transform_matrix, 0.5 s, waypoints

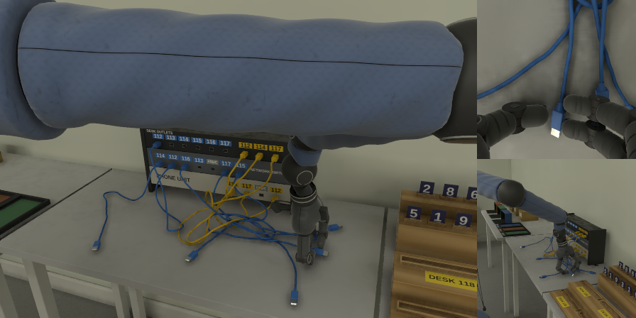R 642 -592 14, 25 -12 -96, 95 -13 27, 15, tips 0 -20 158, 15 17 160, -15 17 160. Base. Camera -197 -680 624, 87 29 -39, 30 -95 -4
matrix: 0.160 0.954 0.254 0.642 0.984 -0.134 -0.115 -0.592 -0.076 0.269 -0.960 0.014; gripper: 0.015; thumb: 0.000 -0.020 0.158; index: 0.015 0.017 0.160; middle: -0.015 0.017 0.160
base: 0.000 0.000 0.000

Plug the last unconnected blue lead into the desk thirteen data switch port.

matrix: 0.159 0.953 0.258 0.649 0.985 -0.133 -0.113 -0.593 -0.073 0.272 -0.960 0.008; gripper: 0.011; thumb: 0.000 -0.018 0.159; index: 0.015 0.016 0.160; middle: -0.015 0.016 0.160
